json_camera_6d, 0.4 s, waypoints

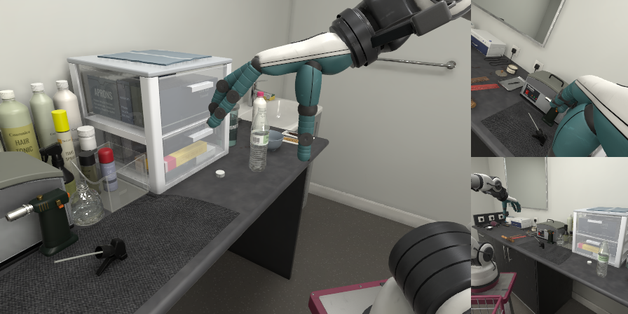R 30 -28 371, -33 90 31, -93 -37 8, 96, tips 15 -12 123, 21 106 124, 4 106 125, -13 107 122. Camera 479, 4 -90 -43
{"arm": {"position": [0.030, -0.028, 0.371], "rotation": [-0.186, 0.256, -0.949, -0.927, -0.365, 0.083], "gripper": 0.096, "thumb": [0.015, -0.012, 0.123], "index": [0.021, 0.106, 0.124], "middle": [0.004, 0.106, 0.125], "ring": [-0.013, 0.107, 0.122]}}

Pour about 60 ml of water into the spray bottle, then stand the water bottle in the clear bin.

{"arm": {"position": [0.050, -0.049, 0.445], "rotation": [-0.364, 0.093, -0.927, -0.796, -0.548, 0.258], "gripper": 0.096, "thumb": [0.015, -0.012, 0.123], "index": [0.021, 0.106, 0.124], "middle": [0.004, 0.106, 0.125], "ring": [-0.013, 0.107, 0.122]}}
